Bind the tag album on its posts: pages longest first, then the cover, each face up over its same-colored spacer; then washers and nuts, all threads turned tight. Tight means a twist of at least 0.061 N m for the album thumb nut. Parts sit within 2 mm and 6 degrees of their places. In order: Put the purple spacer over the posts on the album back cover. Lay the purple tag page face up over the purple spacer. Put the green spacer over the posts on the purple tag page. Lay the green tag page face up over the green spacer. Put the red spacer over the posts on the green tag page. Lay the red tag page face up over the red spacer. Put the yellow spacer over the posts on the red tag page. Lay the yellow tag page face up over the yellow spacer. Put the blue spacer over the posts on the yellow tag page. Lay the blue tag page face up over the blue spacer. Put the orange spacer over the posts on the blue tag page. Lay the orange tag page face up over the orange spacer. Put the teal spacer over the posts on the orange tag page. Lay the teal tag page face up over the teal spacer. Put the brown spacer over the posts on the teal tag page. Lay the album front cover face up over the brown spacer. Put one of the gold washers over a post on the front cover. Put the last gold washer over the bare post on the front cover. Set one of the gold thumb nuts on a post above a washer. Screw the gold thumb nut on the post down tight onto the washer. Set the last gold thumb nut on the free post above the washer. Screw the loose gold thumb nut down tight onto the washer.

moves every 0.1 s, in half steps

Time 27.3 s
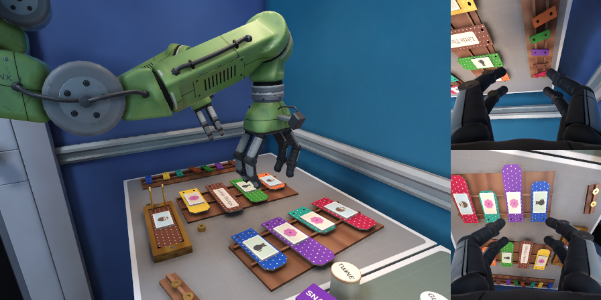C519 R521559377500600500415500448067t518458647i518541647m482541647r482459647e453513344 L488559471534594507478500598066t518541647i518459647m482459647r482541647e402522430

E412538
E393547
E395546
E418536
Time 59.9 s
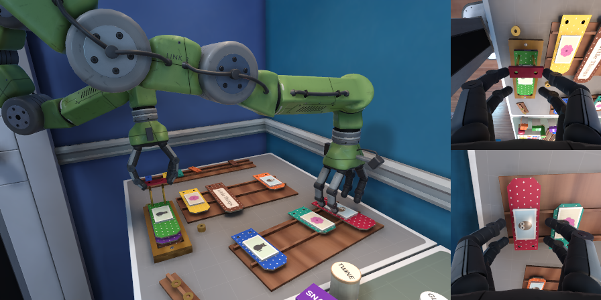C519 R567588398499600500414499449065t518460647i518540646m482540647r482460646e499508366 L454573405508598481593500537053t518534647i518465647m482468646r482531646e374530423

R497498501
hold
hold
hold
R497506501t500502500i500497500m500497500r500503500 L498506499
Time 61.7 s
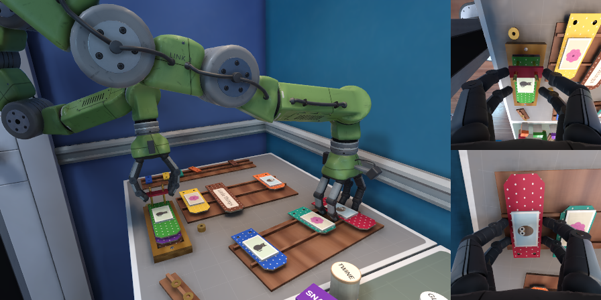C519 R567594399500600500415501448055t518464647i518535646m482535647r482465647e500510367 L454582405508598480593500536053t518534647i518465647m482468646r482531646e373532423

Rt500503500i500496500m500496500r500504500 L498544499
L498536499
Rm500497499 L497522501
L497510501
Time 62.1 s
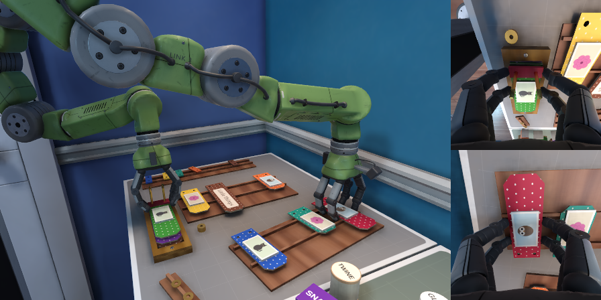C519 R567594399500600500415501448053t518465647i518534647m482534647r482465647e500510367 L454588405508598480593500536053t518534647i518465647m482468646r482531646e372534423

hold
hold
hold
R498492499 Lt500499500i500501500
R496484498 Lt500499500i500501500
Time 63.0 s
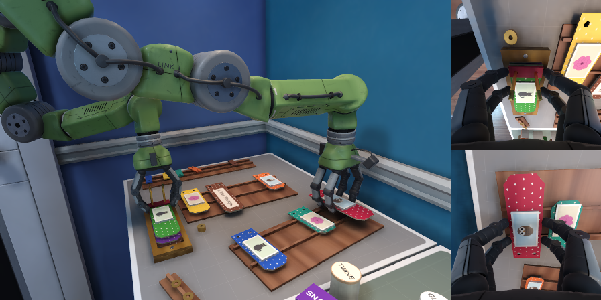C519 R563588399501600500414501448053t518465647i518534647m482534646r482465647e494512365 L454589405508598480593500536057t518536647i518463647m482467646r482533646e372534423

R407480498499504502500 Lt500504500i500496500m500494500r500507500
R403480498499504502500 L498498499i500498500
R400482499499504502500 L498490499m500496500
R400484499499504502500 L498478499
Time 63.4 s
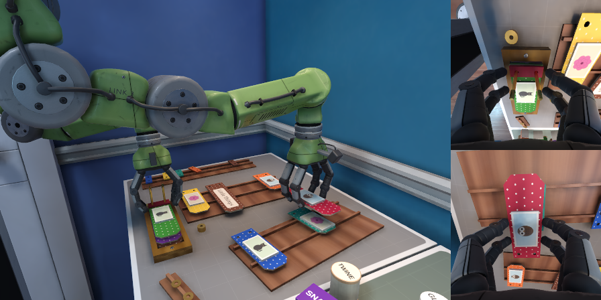C519 R544584398501600500413501451053t518465647i518534647m482534646r482465647e476520360 L454588405508598480593500536063t518540647i518461647m482461646r482539646e372534423

R402484499501504503500 L499458502
R403484498501504503500 L496440507
R401484497499506502500 L494426530
R400482499 L488428550501494503500e505482489
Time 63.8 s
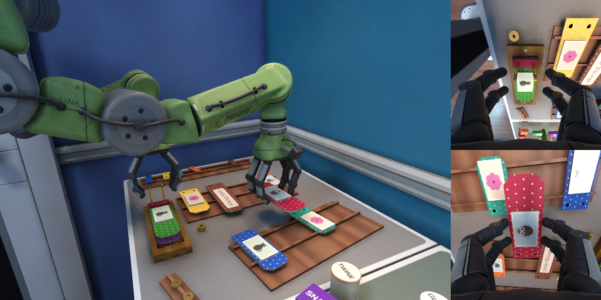C519 R524580398501600501411501454053t518465647i518534647m482534646r482465647e461524353 L453577408508598480593499536063t518540647i518461647m482461646r482540646e373531422

R400482499499504502500 L486452554505474512500
R400484499499504502500 L485480548511452519500
R403486498498504504500 L482502554512438524500
R403484498499504502500 L483510565512436524500
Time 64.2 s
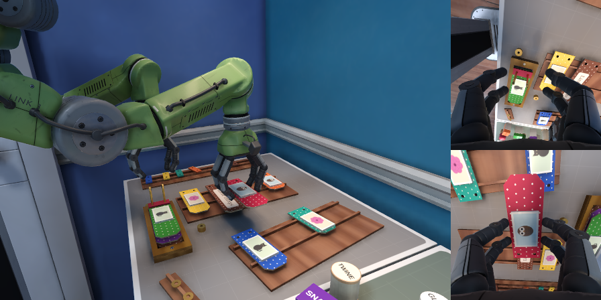C519 R504577398501600500410501456053t518465647i518534647m482534646r482465647e447525346 L450571419502599487579506562063t518540647i518461647m482461646r482540646e375529421

R403484498499504502500 L482518576511436526500
R401484497499504502500 L480524584512438524500
R400484499501504503500 L480528588512438524500
R401484497501504503500 L480528588514436525500
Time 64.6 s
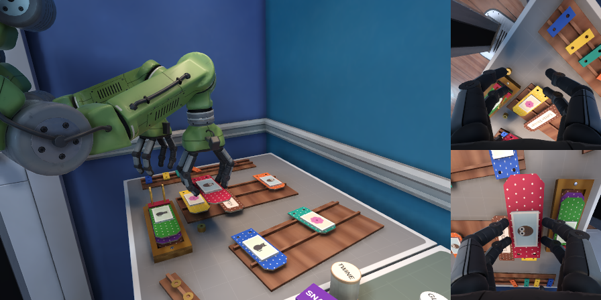C519 R484573397501600500409501459053t518465647i518534647m482534646r482465647e438525337 L446575436489599492542512590063t518540647i518461647m482461646r482540646e380527420

R403484498499504502500e483500476 L482528588514436525500e544486511
R404486499499504502500e491506482 L484528588514438525500e549478518
R411490498499504502500 L487526588512440524500e552484526
R423498497501504503500e495506479 L489526580511444522500e550490530
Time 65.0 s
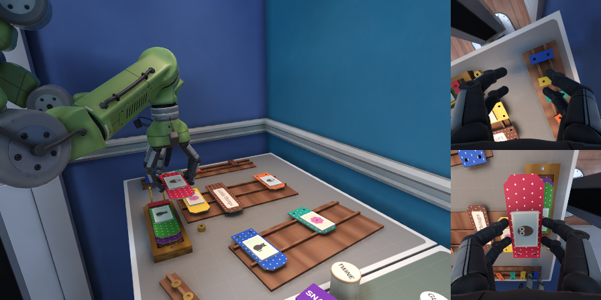C519 R465570397501600500408501462053t518465647i518534647m482534646r482465647e434526329 L442581454474596492497507600063t518540647i518461647m482461646r482540646e390524423

R443512498 L491520563512454517500e542494528
R464526500 L493516546509466513500e530494524
R483526498 L495516527505482507500e518498514
R494518499 L498516513504494502500e508502506
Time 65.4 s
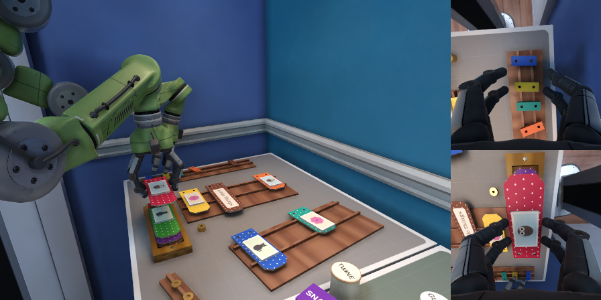C519 R457573397500600500407500463053t518465647i518534647m482534646r482465647e434529326 L441585465467594489471501596063t518540647i518461647m482461646r482540646e397523429

hold
hold
L498500499
hold
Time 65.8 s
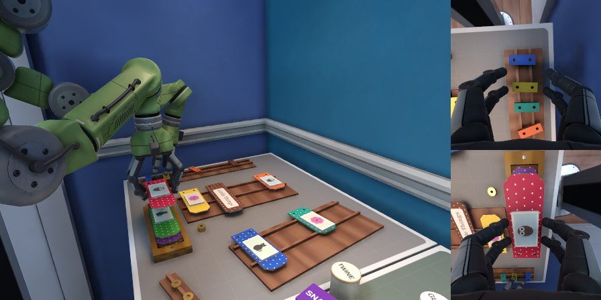C519 R457574397500600500407500462053t518465647i518534647m482534646r482465647e434530326 L441587465467594490471500596063t518540647i518461647m482461646r482540646e397523429

R498502499
R498508499500502500500 L501506498
R498514499 L502514496
R498520499 L501520498
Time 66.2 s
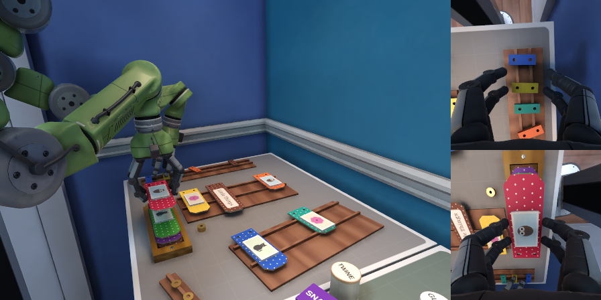C519 R457576397500600500407500463053t518465647i518534647m482534646r482465647e434531326 L441588465467594490471500596063t518540647i518461647m482461646r482540646e397524429

R498520499 L499522497
R499518497 L498520499
R498512499 L499516497
hold
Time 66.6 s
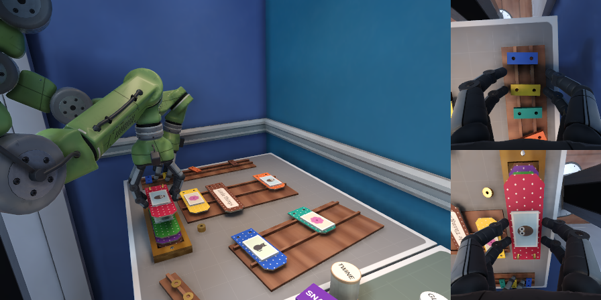C519 R457580397500600500407500463053t518465647i518534647m482534646r482465647e433532325 L441592465467594490471500596063t518540647i518461647m482461646r482540646e397527429

hold
hold
L498500499
R501502498 Lt500497500i500503500m500503501r500497501
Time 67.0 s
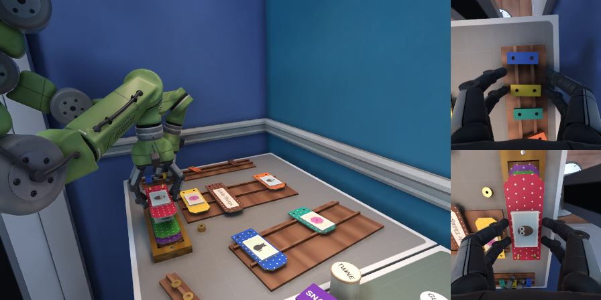C519 R457580397500600500407500463053t518465647i518534647m482534646r482465647e433533325 L441593465467594490471500596063t518540647i518461647m482461646r482540646e397527429

R501510498 Lt500495500i500505500m500505501r500495501
R498522499 Lt500495500i500505500m500505500r500495500
R498534499 Lt500498500i500502500m500502500r500498500
R498538499 Lt500496499i500505499m500505499r500495499
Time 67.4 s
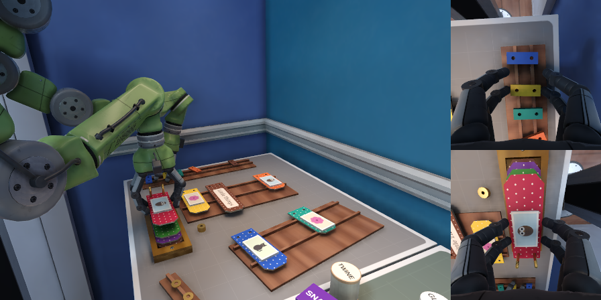C519 R457585397500600500407500463053t518465647i518534647m482534646r482465647e433534325 L441593465467594490471500596054t518535647i518465647m482465647r482535647e397527429

R500532500
R498520499 Lm500505499
R498508499 Lt500501500i500499500m500501500r500499500
R499502497 Lr500498500
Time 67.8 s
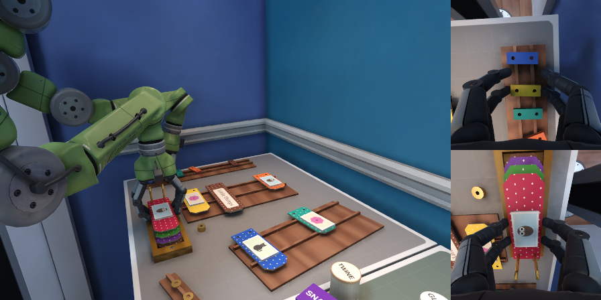C519 R457589397500600500407500463053t518465647i518534647m482534646r482465647e433536325 L441593465467594490471500596049t518533646i518468646m482465647r482535647e397527429

Lm500502500
hold
Rm500498500 L498496499
Rt500501500i500499500m500499500r500501500 L498490499r500497500
Rt500499500i500501500m500501500r500499500 L499480497m500503500
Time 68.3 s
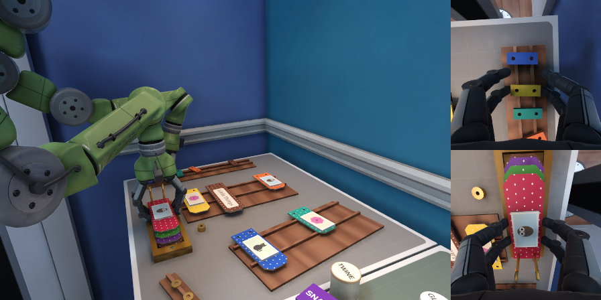C519 R457589397500600500407500463053t518465647i518534647m482535646r482465647e433536324 L441592465467594490471500596051t518534646i518467646m482465647r482535647e397527428

Rt500498500i500502500m500501500r500498500 L501468489500494500500
Rt500497500i500502500m500502500r500498500 L503460477500484500500r500497500
Rt500497500i500503500m500503500r500497500 L507464452500464500500m500504500r500496500
Rt500496500i500505500m500504500r500496500 L509472429500444500500
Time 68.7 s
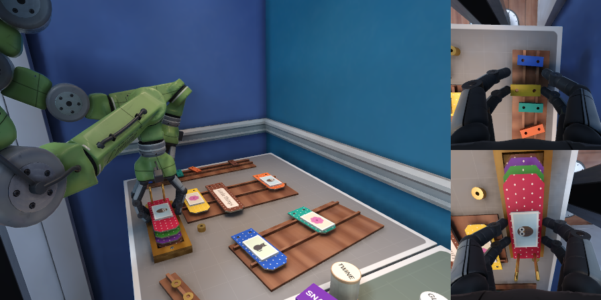C519 R457589397500600500407500463058t518462647i518536647m482536646r482463647e433536324 L442585460469594486459500591051t518534646i518467646m482466647r482534647e396524427

Rm500504500 L512476414498432499500e476500481
R498498499 L514476411497430501500r500496499e471500481
R498492499 L516474412497430501500m500504499e467500481
R500482500 L516474412498428499500m500505499e462504478
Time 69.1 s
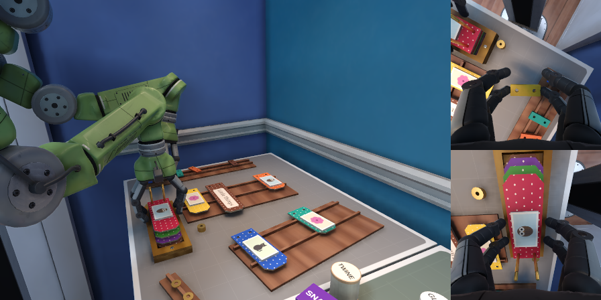C519 R457589397500600500407500463065t518459647i518540647m482540646r482460647e433536324 L445580442479594474421500562051t518534646i518467646m482466647r482534647e390524423

R507468499 L518474412498428499500r500496499e456512480
R521460497 L516476412498428499500r500495499
R553468493 L517476414498430499500
R581482492 L517474414497430501500
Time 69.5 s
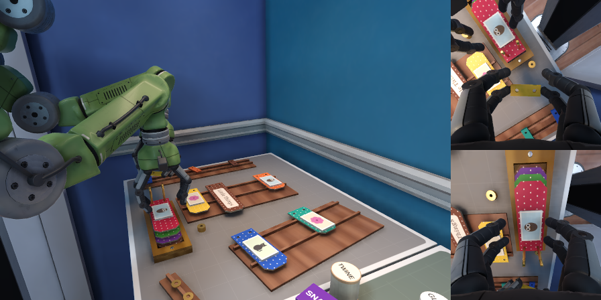C519 R464582396500600500407500463065t518459647i518540647m482540646r482460647e433533329 L450574422497594467400500510051t518534646i518467646m482466647r482534647e379532419

R591490492498498499500 L518476420497432501500m500505499
R589494493 L517478426498436499500
R575496493501498498500 L513484439498448499500
R555500494501498498500 L509492455496460498500r500494499
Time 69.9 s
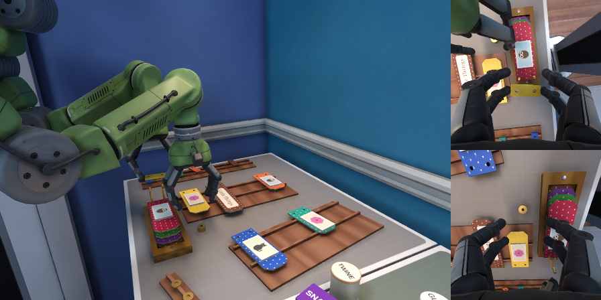C519 R480581395499600500407499462065t518459647i518540647m482540646r482460647e435532334 L453571409509594468404500472051t518534646i518467646m482466647r482534647e375538420

R531504496 L505506473498478499500
R514510498 L502514487498492499500m500506499
hold
hold
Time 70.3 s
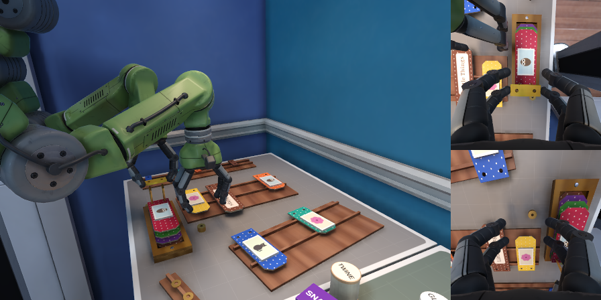C519 R484582394500600500408500462065t518459647i518540647m482540646r482460647e436533336 L454572406513594468407500463051t518534646i518467646m482466647r482534646e374541421

L498500499
hold
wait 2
R500500500 L497500501m500507499
R497500505500498500500 L496500504500498500500r500493500 B500499497
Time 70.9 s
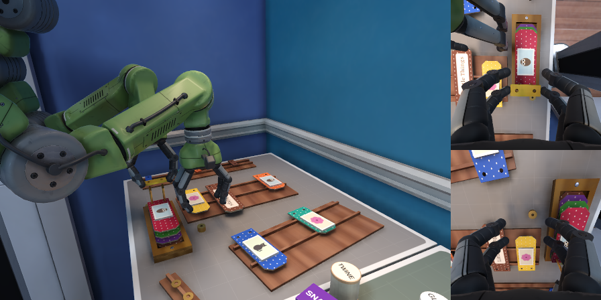C519 R484582395500600500408500462065t518459647i518540647m482540646r482460647e436533336 L454572406513594468407500463051t518534646i518467646m482466647r482534646e374541421

R495500515500496500500 L492500512500496500500 B500498492
R492500521500496500500 L490500515500494500500 B499497487
R492500521500496500500 L490500515r500493499 B499497486
R492498516500496500500 L492498512502496501500 B500497489
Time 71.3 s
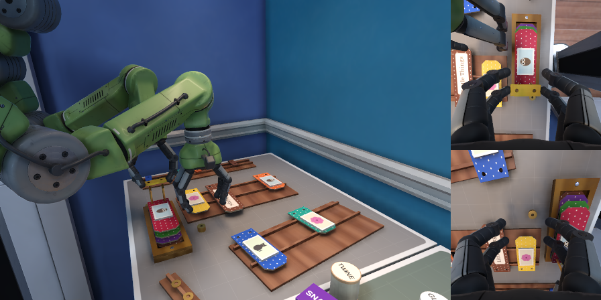C519 R484582395500600500408500462065t518459647i518540647m482540646r482460647e437533335 L454573406513594468407500463051t518534646i518467646m482466647r482534647e373540420

R496498509 B500498494
Lr500493498
hold
hold
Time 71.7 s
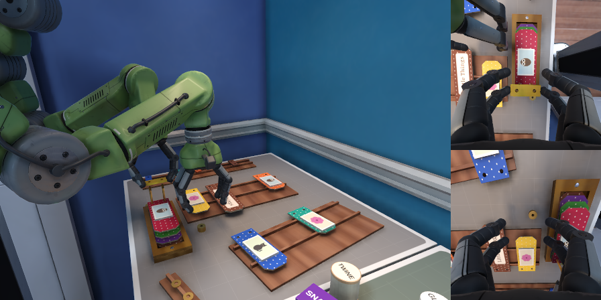C519 R485582394500600500408500462065t518459647i518540647m482540646r482460647e438533335 L454572406513594468407500463051t518534646i518467646m482466647r482534647e374540419

Lm500508499
hold
hold
L498504499
L498512499
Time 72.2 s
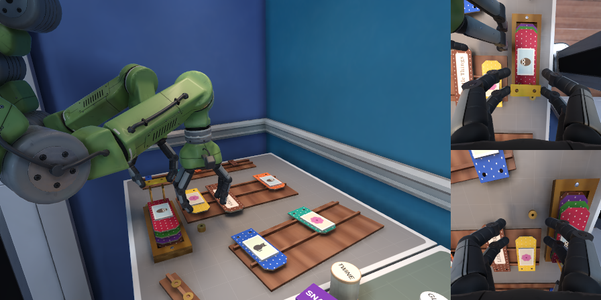C519 R484582394500600500408500462065t518459647i518540647m482540646r482460647e437533335 L454573406513594468407500463051t518534646i518467646m482466647r482534646e374540419

L498518499r500492499
L500522500
L500520500
L500514500
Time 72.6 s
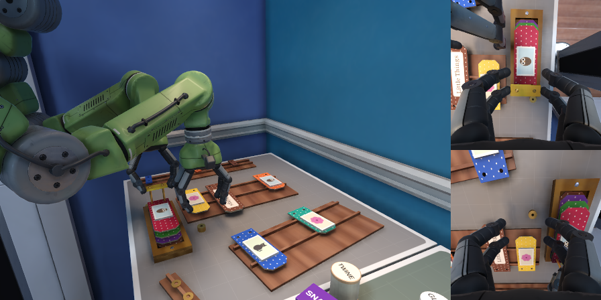C519 R484582394500600500408500462065t518459647i518540647m482540646r482460647e437533335 L454577406512594468407500463051t518534646i518467646m482466647r482534646e373541419

L498508499
hold
Lm500509499
hold
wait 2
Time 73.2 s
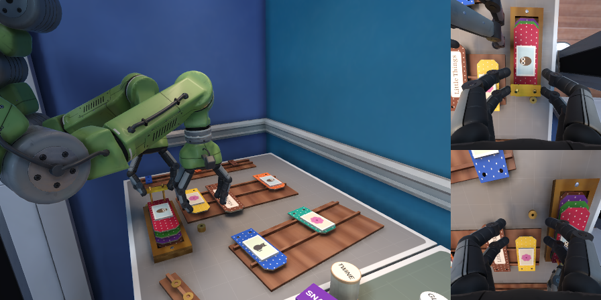C519 R484582394500600500408500462065t518459647i518540647m482540646r482460647e437533335 L454578406513594468407500463051t518534646i518467646m482466647r482534647e373542419

L499498497m500509498
L501498498r500491499
hold
L500500500m500508498
L499500502
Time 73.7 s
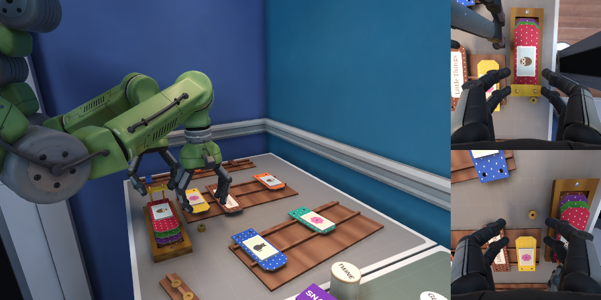C519 R484582394500600500408500462065t518459647i518540647m482540646r482460647e437533335 L454578405513594468407500463051t518534646i518467646m482467646r482534647e373542419

L497502501
hold
Lm500508499
Lr500490498
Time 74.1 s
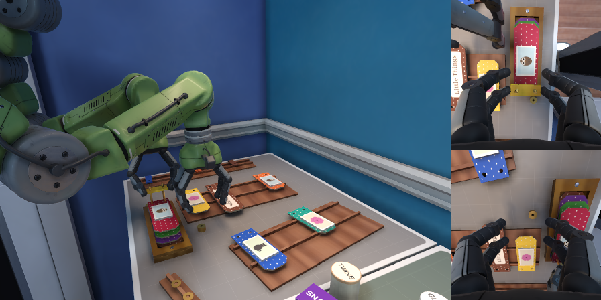C519 R484582394500600500408500462065t518459647i518540647m482540646r482460647e437533335 L454578406513594468407500463051t518534646i518467646m482467646r482534647e373542419

hold
hold
hold
Lm500509499
L499500497
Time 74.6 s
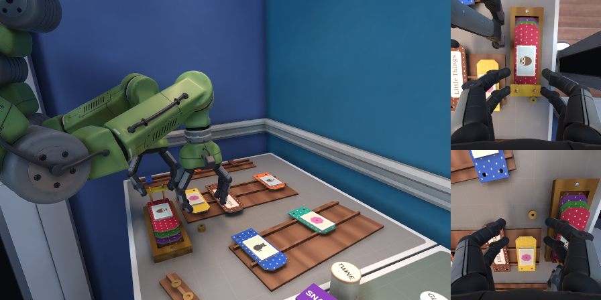C519 R484582394500600500408500462065t518459647i518540647m482540646r482460647e437533335 L454578406513594468407500463051t518534646i518467646m482466646r482533647e373542419

hold
hold
L500502500
L500510500
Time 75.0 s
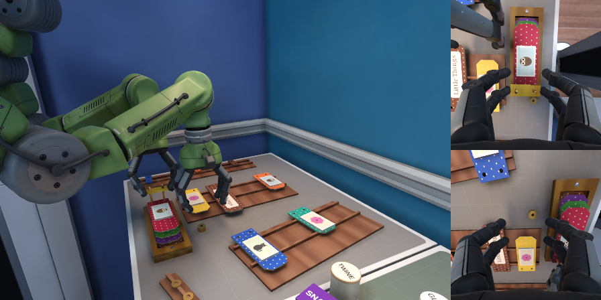C519 R484582394500600500408500462065t518459647i518540647m482540646r482460647e437533335 L454579405513594468407500463051t518534646i518467646m482466647r482533646e373542419

L498520499m500510499
L498530499
L498536499500498500500
L498530499m500510498
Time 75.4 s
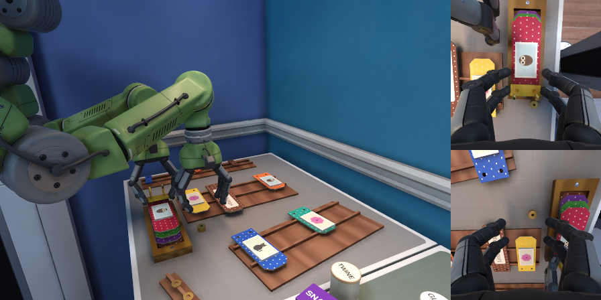C519 R484582394500600500408500462065t518459647i518540647m482540646r482460647e437533335 L454585405512594469408499462051t518534646i518467646m482466647r482533646e371543419

L498518499
L498508499
Lm500510498
hold
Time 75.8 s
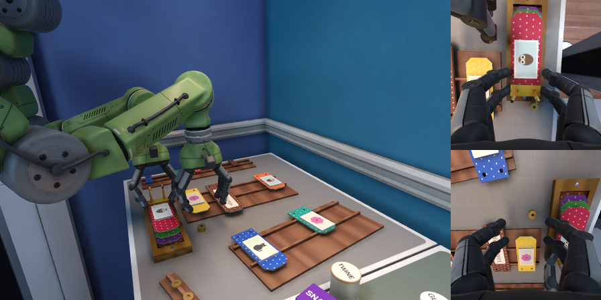C519 R484582394500600500408500462065t518459647i518540647m482540646r482460647e437533335 L454587405513594469408500462051t518534646i518467646m482466647r482533646e371543419

Lr500491499
Lt500503500i500496500m500507498r500494499
Lt500506501i500493501m500503499r500498500
Lm500502499r500499500
Lt500503500m500501499r500500499
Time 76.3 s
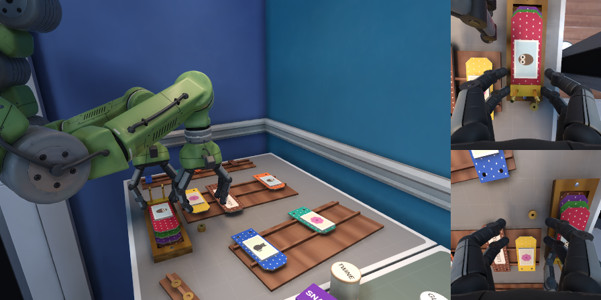C519 R484582394500600500408500462065t518459647i518540647m482540646r482460647e437533335 L453587405513594469408500462062t518539647i518461647m482465646r482534647e370543419

Lm500500499r500501500
Lm500499500r500502500
L500498500m500499500r500503500
L500492500m500498501r500504500
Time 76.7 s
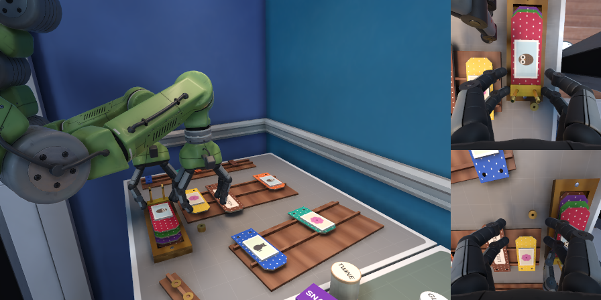C519 R484582394500600500408500462065t518459647i518540647m482540646r482460647e437533335 L454587406513594469408500462063t518539647i518460647m482464646r482537646e371543419

L500482500m500497501
L499472497m500496501
L499466497
L498472499r500501500
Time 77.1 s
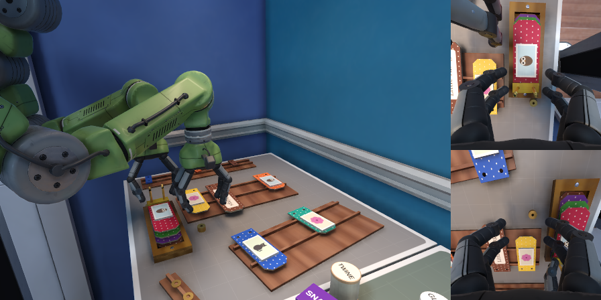C519 R484582394500600500408500462065t518459647i518540647m482540646r482460647e437533335 L454581405513594469408500462063t518539647i518460647m482461647r482539646e372543419

L498480499
hold
hold
hold
R498500504 L500490500t500494500i500506500m500506500r500494500
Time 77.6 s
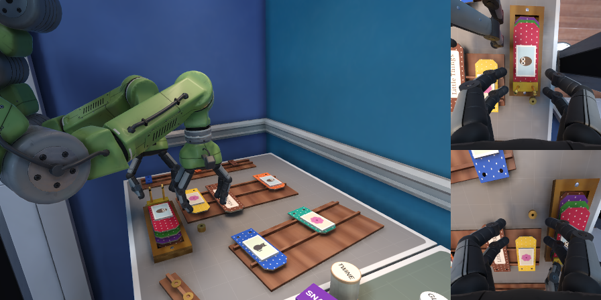C519 R484582394500600500408500462065t518459647i518540647m482540646r482460647e437533335 L454579405513594469408500462063t518539647i518460647m482460647r482539646e372542419

R497500507 L499480502t500489500i500511500m500511500r500489500
R492502514 L496470509504500502500t500488500i500512500m500512500r500488500
R488502521 L488468521507502503500t500489500i500513500m500513500r500488500
R486504531 L478484549517502506500t500497500i500505499m500505499r500496500
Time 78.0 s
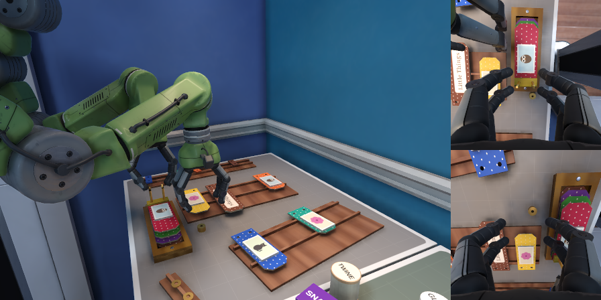C519 R483583398500600500408500462065t518459647i518540647m482540646r482460647e439534337 L452573409511595472407500463035t518525647i518474647m482474647r482526647e373539419

R485504537 L467504577526502510500t500496499i500506498m500506498r500494499
R481506546 L460518592532504512500t500498500i500503500m500503500r500497500
R479508552 L460520598534504513500t500496499i500505499m500505499r500495499
R477508555 L458522597534504513500t500499501i500500501m500500501r500499501
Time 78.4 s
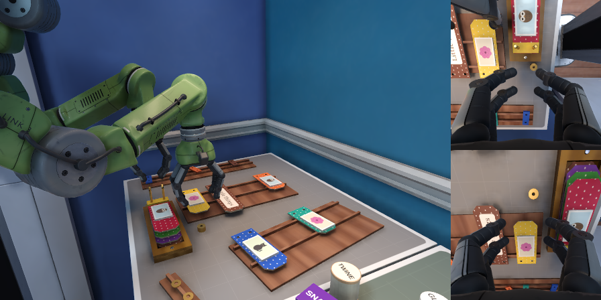C519 R480584406500600499408500462065t518459647i518540647m482540646r482460647e441534342 L445576426504599490407500464029t518523646i518478646m482478646r482523646e371536416

R478508554 L458522597536504512500t500498499i500503499m500503499r500497499
R480506548 L458522597536504512500t500500501i500499501m500499501r500501501e487492485
R480504544 L458522597535502514500r500501500e490494484
R483504536 L459522594534502513500e492498483
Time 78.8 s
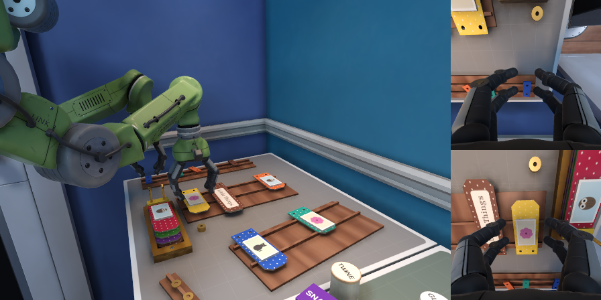C519 R475586417500600499408500462065t518459647i518540647m482540646r482460647e443535348 L437581446496599513406500466028t518522647i518478647m482478647r482522646e369535413

R486506531 L464520584533502511500
R490508522 L469518567527504508500
R494510513 L478514549521502507500
R498510505 L487516529
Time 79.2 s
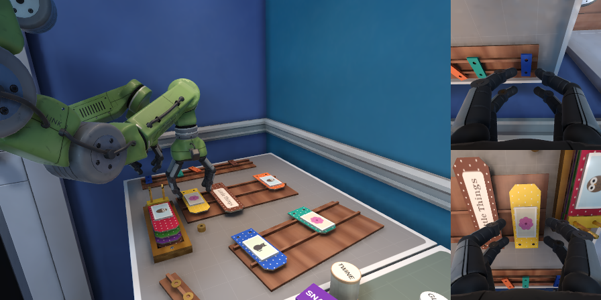C519 R473588422500600499408500462065t518459647i518540647m482540646r482460647e444535352 L430584461490595530405500468029t518522647i518478647m482478647r482523646e368536410

R497506501 L494514513506500501500
L498510504
R499500497
hold
